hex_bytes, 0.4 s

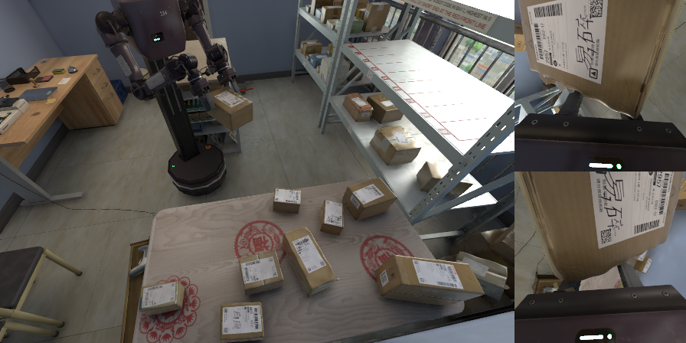R -234 558 899, 37 83 -42, 57 -56 -61, 54. L -122 560 1004, 39 83 -41, -56 56 61, 53. Base. Camera 1681, -2 75 66, 100 2 0

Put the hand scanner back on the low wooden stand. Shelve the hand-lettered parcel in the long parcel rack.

80480580980080080081F7FC7FB80A80080080083A81280A85A
